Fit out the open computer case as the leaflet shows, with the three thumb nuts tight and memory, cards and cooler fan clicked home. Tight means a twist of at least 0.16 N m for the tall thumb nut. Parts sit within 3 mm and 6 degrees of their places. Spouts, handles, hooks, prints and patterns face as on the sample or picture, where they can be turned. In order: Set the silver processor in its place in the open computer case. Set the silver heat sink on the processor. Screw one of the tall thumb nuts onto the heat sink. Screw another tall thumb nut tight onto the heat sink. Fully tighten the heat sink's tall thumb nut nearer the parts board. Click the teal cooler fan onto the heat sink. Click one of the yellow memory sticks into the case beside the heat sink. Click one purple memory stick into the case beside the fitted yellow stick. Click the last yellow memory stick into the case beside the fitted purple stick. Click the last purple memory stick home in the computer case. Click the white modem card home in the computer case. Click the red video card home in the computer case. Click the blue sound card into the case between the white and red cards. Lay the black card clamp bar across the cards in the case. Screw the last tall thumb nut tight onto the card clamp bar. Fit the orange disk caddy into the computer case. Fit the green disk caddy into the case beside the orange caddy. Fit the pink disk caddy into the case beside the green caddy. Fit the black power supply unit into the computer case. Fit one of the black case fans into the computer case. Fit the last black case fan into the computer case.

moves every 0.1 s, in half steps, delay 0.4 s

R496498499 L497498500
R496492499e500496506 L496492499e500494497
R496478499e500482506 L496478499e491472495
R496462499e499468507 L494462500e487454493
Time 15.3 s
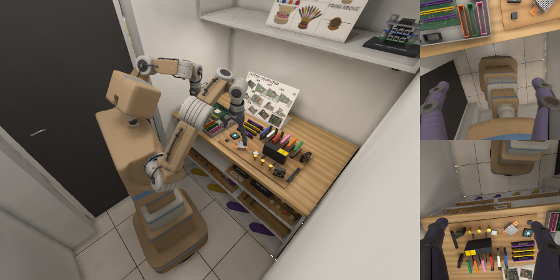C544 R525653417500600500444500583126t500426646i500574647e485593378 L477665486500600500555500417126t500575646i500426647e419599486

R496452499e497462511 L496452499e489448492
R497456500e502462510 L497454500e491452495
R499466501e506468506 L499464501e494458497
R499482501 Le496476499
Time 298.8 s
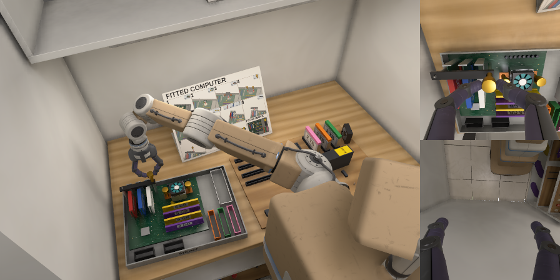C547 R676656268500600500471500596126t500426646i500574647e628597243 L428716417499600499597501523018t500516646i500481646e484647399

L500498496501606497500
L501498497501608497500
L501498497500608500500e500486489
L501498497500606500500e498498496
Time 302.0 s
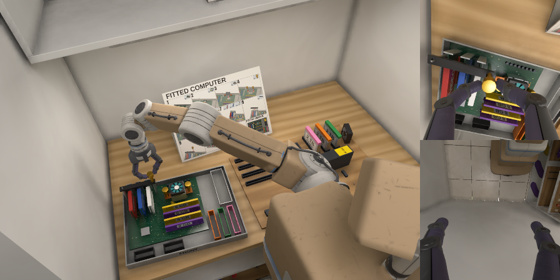C547 R676656268500600500471500596126t500426646i500574647e628597243 L428717417500600500590500544018t500516646i500481646e483635392

Lt500498499i500504499
Lt500501500i500499500
Lt500503500i500497500
Lt500503500i500497500
hold
L499498498500492500500
L499498498500454500500t500503500i500501500
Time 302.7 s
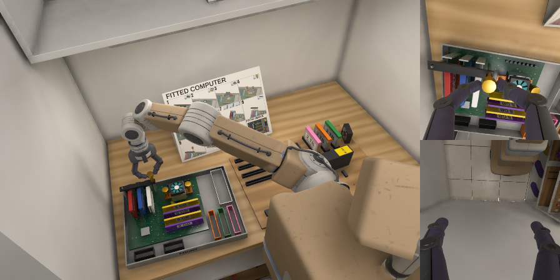C547 R676656268500600500471500596126t500426646i500574647e628597243 L428717417500600500590500543022t500518646i500479646e483635392

L499496498500414500500i500500501
L499496498500396500500e498528516
L499498498500394500500t500501500
L502498499500392500500
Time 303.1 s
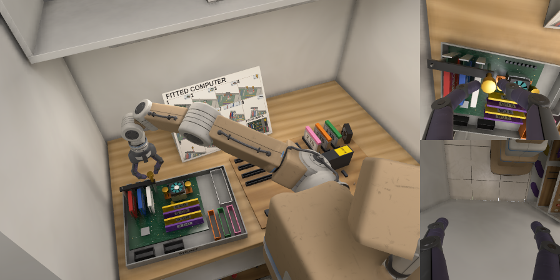C547 R676656268500600500471500596126t500426646i500574647e628597243 L428717417500600500584500555026t500521646i500478646e483636392

L501498497500392500500e502538525
L501498497500392500500
L499498498500394500500
L498496496499394498500
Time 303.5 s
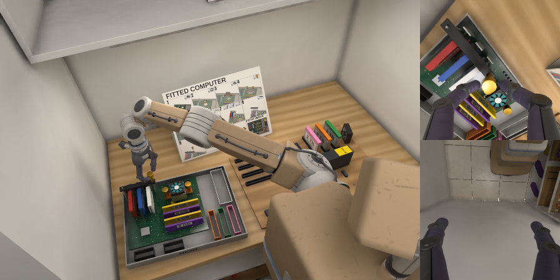C547 R676656268500600500471500596126t500426646i500574647e628597243 L428717417500600500520500598029t500523646i500477647e483642395

L501498497499394498500e502506506
L501498497498394501500e500496500
L500496496498394501500
L500496496500392500500
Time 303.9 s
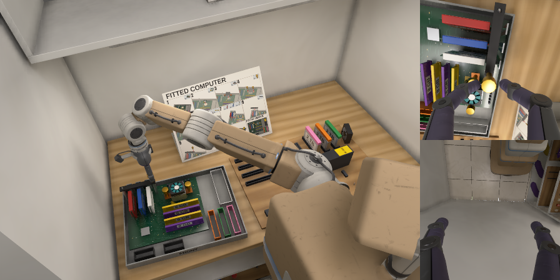C547 R676656268500600500471500596126t500426646i500574647e628597243 L428717417500600500442500581029t500523646i500477647e484648399

L501498497500392500500
L501498497502392499500
L500498496500394500500
L500498496500394500500
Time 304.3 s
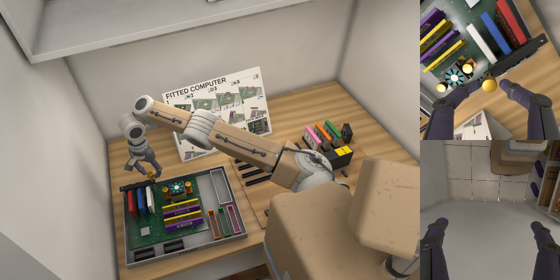C547 R676656268500600500471500596126t500426646i500574647e628597244 L428717417500600499401500515029t500523646i500477647e484649400

L501498497500394500500
L503498497500392500500
L503496497500394500500
L501496497502394499500
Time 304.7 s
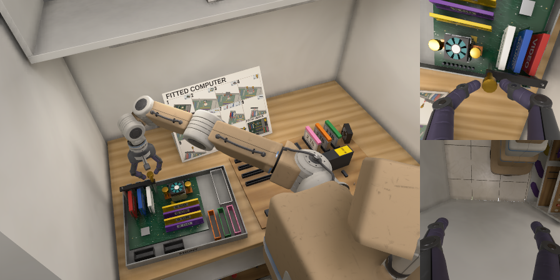C547 R676656268500600500471500596126t500426646i500574647e628597244 L428717417500600500421500439029t500523646i500477647e484649400

L501498497502394499500
L501498497500392500500e498492496
L502498499500392500500e497486493
L502496499500394500500e499486494
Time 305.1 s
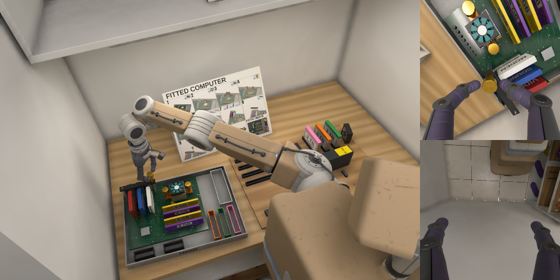C547 R676656268500600500471500596126t500426646i500574647e628597244 L428717417500600500490500401029t500523646i500477647e484650400

L502496499500392500500e498492496
L499496498500394500500
L499498498502394499500e503502501
L499498498500392500500
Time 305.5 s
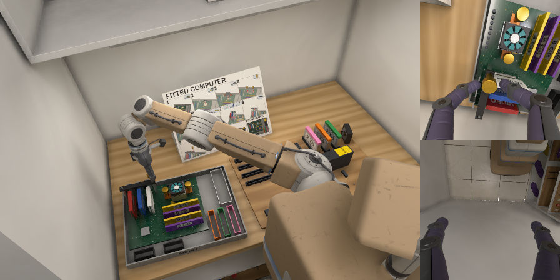C547 R676656268500600500471500596126t500426646i500574647e628597243 L428717417500600500565500424029t500523646i500477647e484648399

L499496498500400500500e502504504
L499498498500436500500
hold
hold
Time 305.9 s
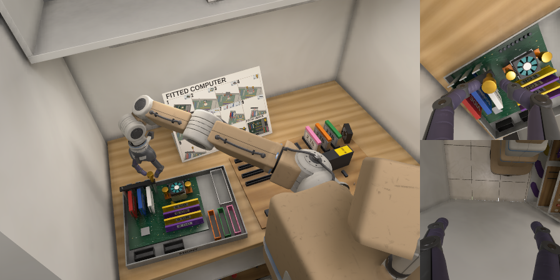C547 R676656268500600500471500596126t500426646i500574647e628597244 L428717417500600500600500494029t500523646i500477647e484648399

L502496499501500502500
hold
L501498497
Lt500496500i500505500
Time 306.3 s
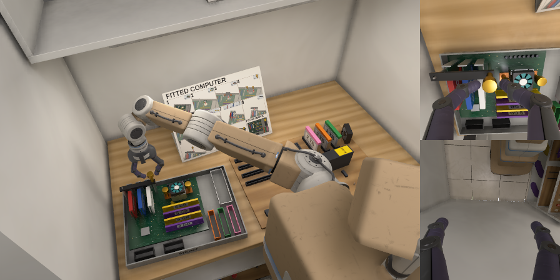C547 R676656268500600500471500596126t500426646i500574647e628597244 L428717417500600500598500522029t500523646i500477647e484649400

hold
Lt500496500i500505500
Lt500496501i500501500
Lt500496500
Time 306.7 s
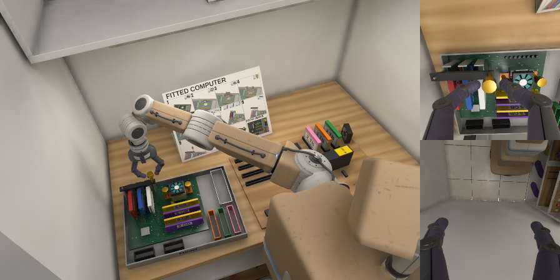C547 R676656268500600500471500596126t500426646i500574647e628597243 L428717417499600500597501522027t500522646i500478647e484649400

Lt500499499i500505498
Lt500496497i500512496
Lt500492496i500517494
L499496498500508500500t500491497
L501496497500544500500
L501496497500584500500
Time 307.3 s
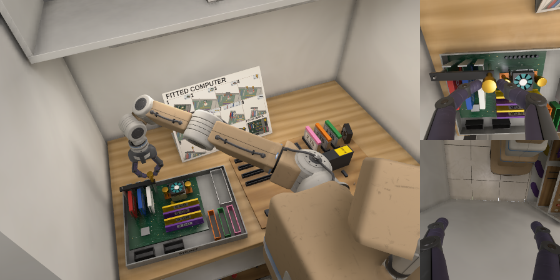C547 R676656268500600500471500596126t500426646i500574647e628597243 L428717417499600500598501522021t500518646i500481647e484649400

L501496497500604500500
L501496497500606500500
L501496497500608500500
L501496497500608500500
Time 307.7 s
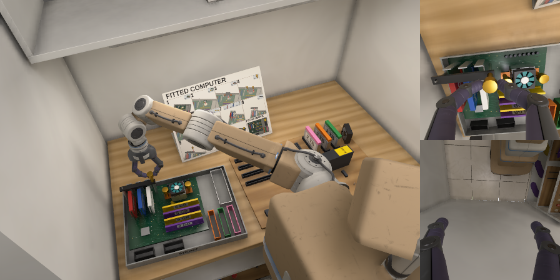C547 R676656268500600500471500596126t500426646i500574647e628597243 L428717417499600500600501499018t500518645i500483646e483647398

L501496497500606500500
L501496497502606499500e501492497
L499496498502604499500
L499496498500608500500e500506504
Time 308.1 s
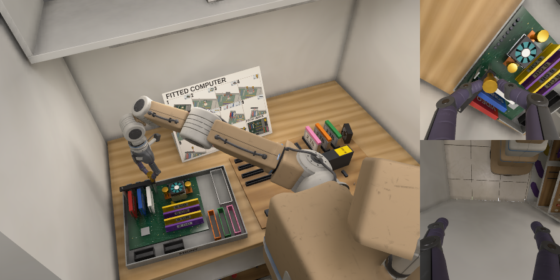C547 R676656268500600500471500596126t500426646i500574647e628597243 L428717417500600500568500427018t500518646i500483646e483640394

L501496497500608500500e501506506
L502498499500606500500e501500502
L501498497500608500500e503496501
L501496497500610500500e503496501
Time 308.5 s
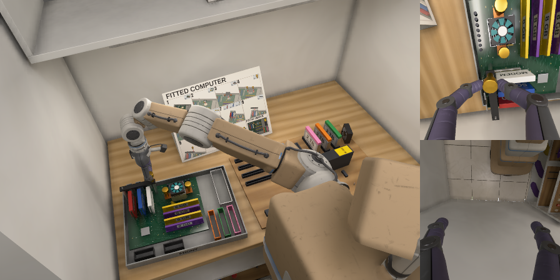C547 R676656268500600500471500596126t500426646i500574647e628597243 L428717417501600500495500400018t500518646i500483647e483639393

L500496500500610500500e500498500
L499496498501608502500e500500500
L501498497501608502500
L502498499500606500500e500498500
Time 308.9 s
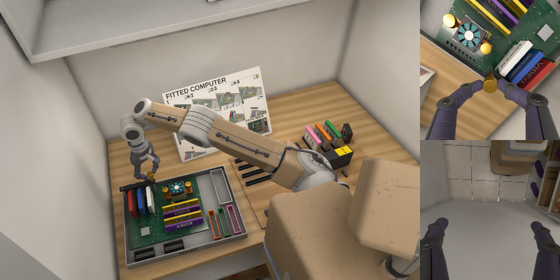C547 R676656268500600500471500596126t500426646i500574647e628597244 L428717417501600500424500435018t500518646i500483647e483638393

L500496500500608500500e500504504
L500496500500610500500e501502502
L502496499500606500500e501500502
L502498499500606500500
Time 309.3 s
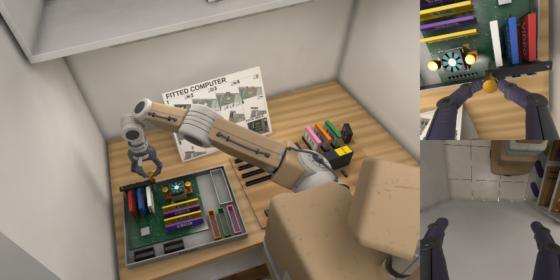C547 R676656268500600500471500596126t500426646i500574647e628597244 L428717417500600499400500509018t500518646i500483647e483637393

L502498499500610500500e501494497
L502496499500608500500e500500500
L502496499502608499500
L502498499502608499500e500494496
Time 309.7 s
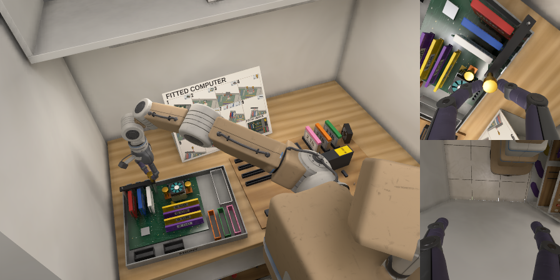C547 R676656268500600500471500596126t500426646i500574647e628597243 L428717417500600499438500579018t500518646i500483647e483636392

L501496497500608500500
L501496497500608500500e500498500
L501496497500610500500e498504501
L501496497500600500500e499506503
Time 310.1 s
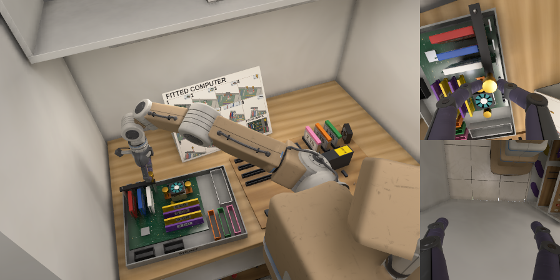C547 R676656268500600500471500596126t500426646i500574647e628597243 L428717417500600500515500599018t500518646i500483647e483635392

L501496497500562500500
L501496497500524500500
hold
hold
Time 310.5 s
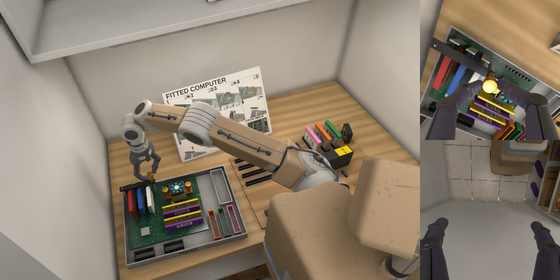C547 R676656268500600500471500596126t500426646i500574647e628597243 L428717417500600500581500558018t500518646i500483647e483635392

Lt500495499i500507498
Lt500499500i500501500
Lt500502500i500498500
Lt500504500i500496500
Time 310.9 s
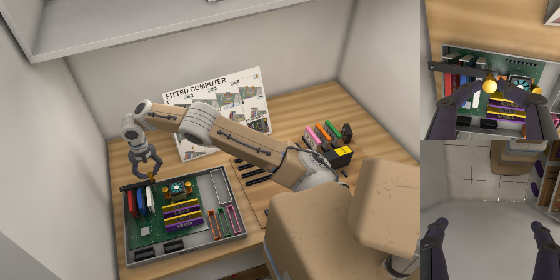C547 R676656268500600500471500596126t500426646i500574647e628597243 L428717417500600500591500542020t500518646i500482647e483635392

Lt500504499i500496499
hold
Lt500501500i500498500
Lt500501500
L500498500502476499500
L499498498502432499500
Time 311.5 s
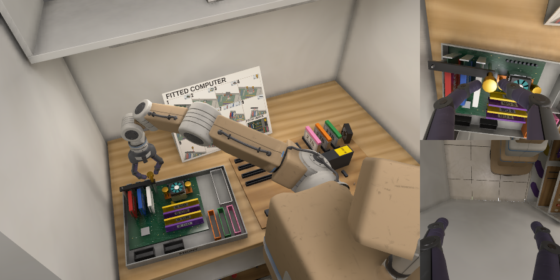C547 R676656268500600500471500596126t500426646i500574647e628597243 L428717417500600500591500542028t500523645i500478646e483635392

L501498497500402500500
L501498497500390500500e499530518
L501498497500390500500
L502498499500394500500
L501498497498392501500
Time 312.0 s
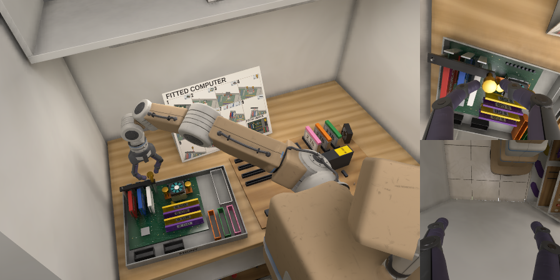C547 R676656268500600500471500596126t500426646i500574647e628597243 L428717417500600500572500569030t500523646i500477647e483638392

L501498497499392498500e506540530
L501496497499394498500e505528522
L502496499500392500500e504510509
L501498497500392500500
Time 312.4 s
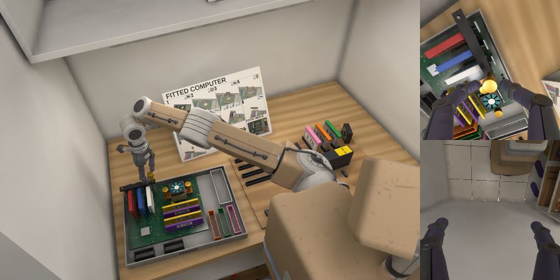C547 R676656268500600500471500596126t500426646i500574647e628597244 L428717417499600500498500600030t500523646i500477647e483644396

L500498496500390500500e501502502
L499498498500390500500e500498500
L501498497500392500500e503498501
L501498497500390500500e500500500
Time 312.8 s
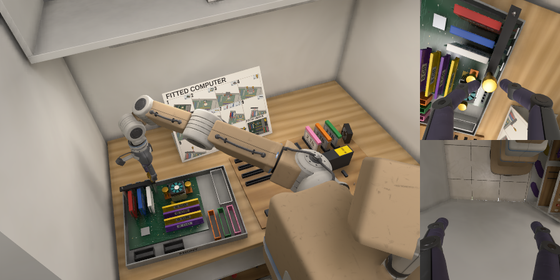C547 R676656268500600500471500596126t500426646i500574647e628597244 L428717417500600500426500567030t500523646i500477647e484648399

L501496497500392500500e503498501
L501496497500392500500e498502501
L499496498500392500500e500498500
L499498498502390499500
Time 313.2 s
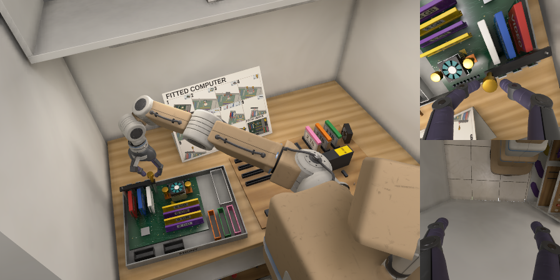C547 R676656268500600500471500596126t500426646i500574647e628597243 L428717417500600500400500491030t500523646i500477647e484648399

L500498496502392499500e500504500
L501498497500392500500e497500499
L501496497500390500500e499496498
L501498497502390499500e499500498
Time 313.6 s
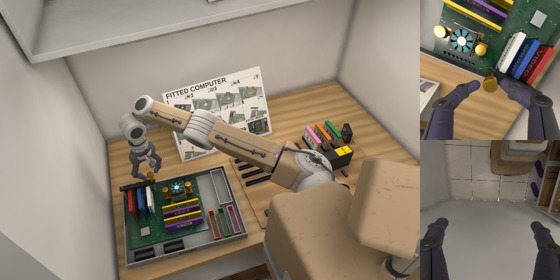C547 R676656268500600500471500596126t500426646i500574647e628597243 L428717417500600499438500422030t500523646i500477647e484648399

L501498497502390499500e500502500
L501496497500390500500e499504503
L501498497500390500500e500500500
L499498498500392500500e497500499
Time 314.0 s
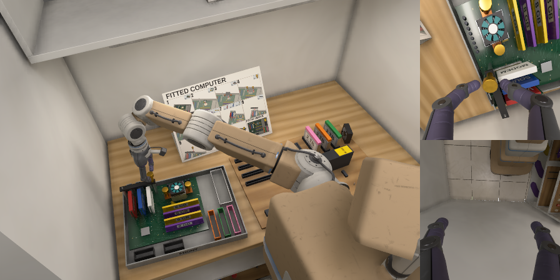C547 R676656268500600500471500596126t500426646i500574647e628597243 L428717417500600500515500401030t500523646i500477647e484648399

L499496498500390500500e500498500
L501496497502390499500e500500500
L501498497502390499500
L499498498500416500500
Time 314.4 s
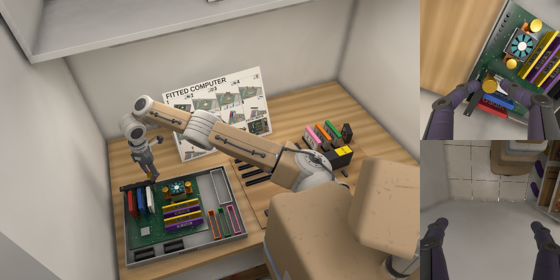C547 R676656268500600500471500596126t500426646i500574647e628597244 L428717417500600500582500443030t500523646i500477647e484648399

L499498498500460500500
hold
L501496497
hold
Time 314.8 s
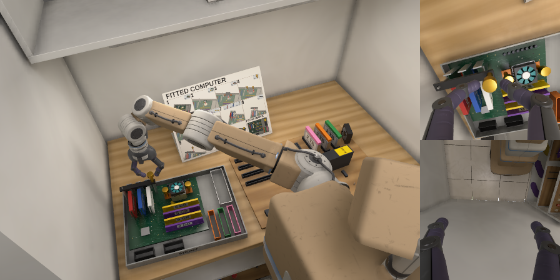C547 R676656268500600500471500596126t500426646i500574647e628597243 L428717417500600500598500520030t500523646i500477647e484649400

hold
Lt500496501i500505500
hold
Lt500496500i500506500
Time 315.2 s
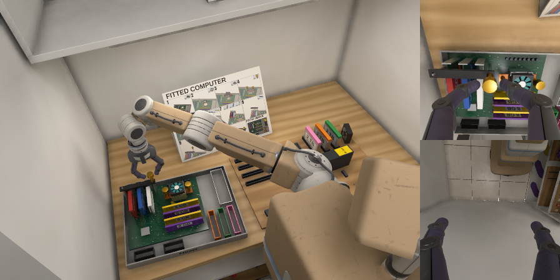C547 R676656268500600500471500596126t500426646i500574647e628597243 L428717417500600501596500529030t500523646i500477647e484650400

Lt500494500i500506500
Lt500494500i500501500
Lt500498499i500504498
Lt500495497i500510496
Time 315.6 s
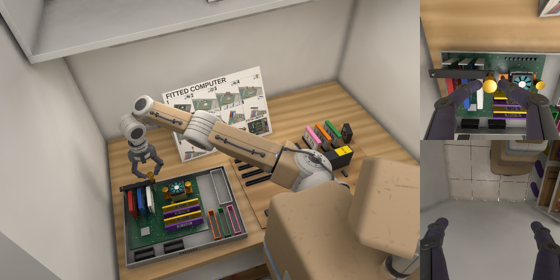C547 R676656268500600500471500596126t500426646i500574647e628597243 L428717417500600500596500529022t500520646i500481647e484650400

Lt500492496i500516494
L499498498500524500500t500491496i500517494
L501498497500568500500
L501496497500600500500t500490496i500515494
L501496497500608500500
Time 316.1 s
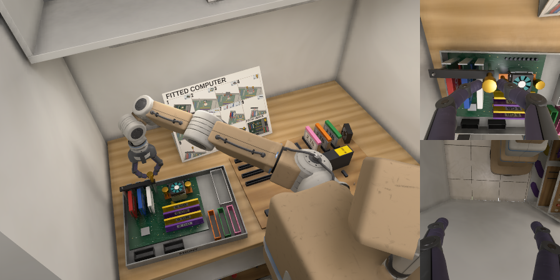C547 R676656268500600500471500596126t500426646i500574647e628597243 L428717417500600500596500529019t500518646i500482647e484650400

L501496497500612500500
L501496497500610500500
L501496497502610499500
L501496497502610499500e500484489
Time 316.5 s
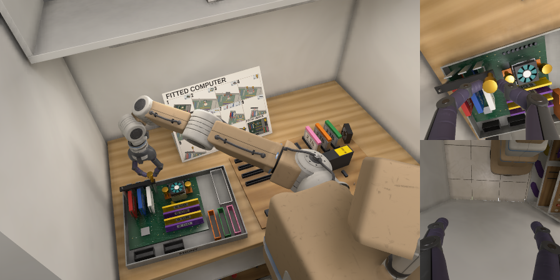C547 R676656268500600500471500596126t500426646i500574647e628597243 L428717417500600500597500475018t500518646i500483646e483645397

L501496497500610500500e501494497
L501496497500610500500e500500500
L501496497500610500500e500500500
L499496498500612500500e500498500
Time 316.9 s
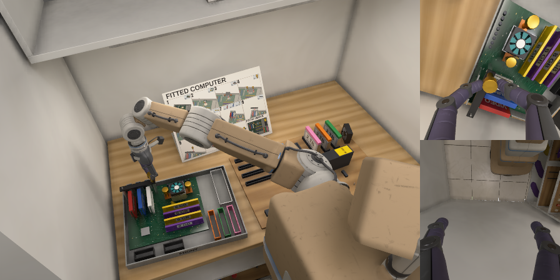C547 R676656268500600500471500596126t500426646i500574647e628597243 L428717417501600500546500411018t500518646i500483646e483639393

L499496498500610500500e500498500
L502496499500610500500e501500502
L502496499500610500500e500500500
L500498500500608500500e500500500
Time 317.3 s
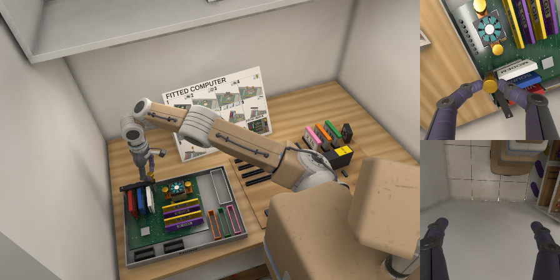C547 R676656268500600500471500596126t500426646i500574647e628597243 L428717417501600500466500406018t500518646i500483646e483639393

L499496498500612500500e501496497
L502496499500612500500e500500500
L502496499500612500500e500500500
L502496499502610499500e499498498
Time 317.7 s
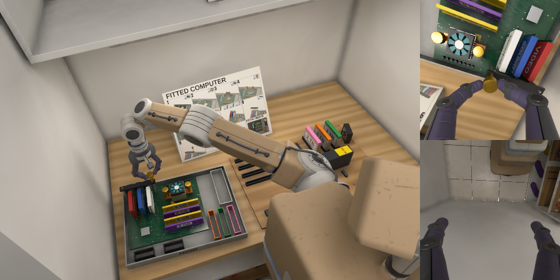C547 R676656268500600500471500596126t500426646i500574647e628597243 L428717417500600499408500462018t500518646i500483646e483638393

L502496499502612499500e499500498
L502496499500610500500
L502496499501612502500e501494497
L502496499500610500500
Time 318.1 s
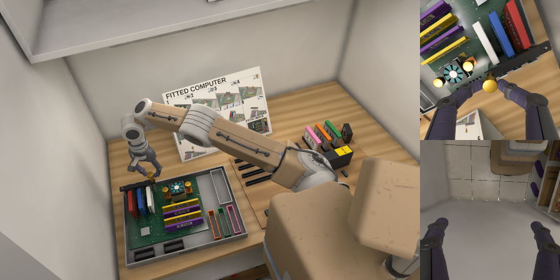C547 R676656268500600500471500596126t500426646i500574647e628597243 L428717417500600499410501543018t500518646i500483646e483638393

L502496499500610500500e502496499
L502496499500612500500
L501496497502610499500e500494496
L501496497502610499500
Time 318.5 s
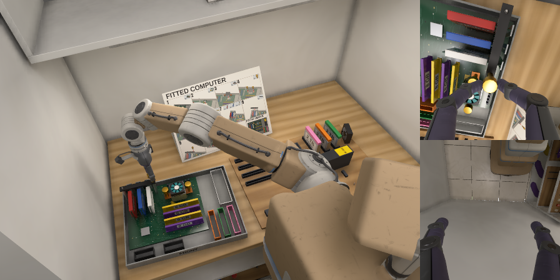C547 R676656268500600500471500596126t500426646i500574647e628597243 L428717417500600500470500595018t500518646i500483646e483636392

L501496497500612500500e500500500
L501496497500610500500e498506501
L501496497500586500500
L501496497500540500500e498504501
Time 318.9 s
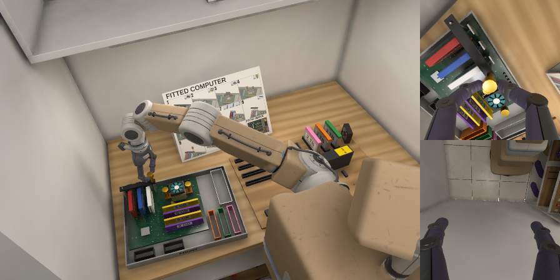C547 R676656268500600500471500596126t500426646i500574647e628597244 L428717417500600500551500586018t500517645i500482646e484635391

hold
hold
hold
Lt500495499i500508498
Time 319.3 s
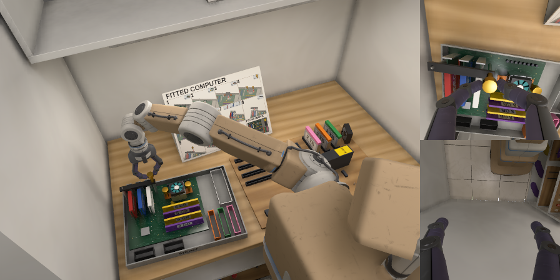C547 R676656268500600500471500596126t500426646i500574647e628597243 L428717417500600500594500533018t500518645i500482646e483635392

Lt500501500i500501500
Lt500502500i500498500
Lt500504500i500496500
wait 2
Lt500501500i500498500
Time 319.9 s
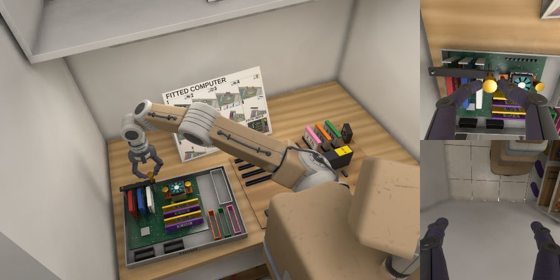C547 R676656268500600500471500596126t500426646i500574647e628597243 L428717417500600500595500532022t500519646i500481647e483635392

Lt500501500
L499498498500476500500
L499498498500432500500t500501500
L501498497500400500500
L502498499500392500500
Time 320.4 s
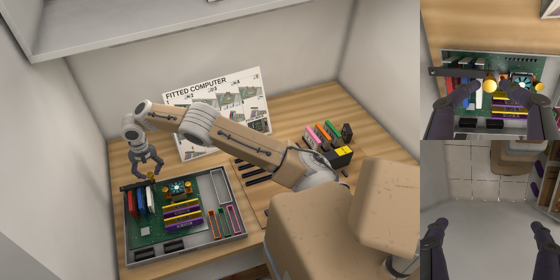C547 R676656268500600500471500596126t500426646i500574647e628597243 L428717417500600500595500532028t500522646i500477647e483635392

L501498497500392500500
L501498497500392500500e501536523
L501498497500394500500
L502498499500394500500
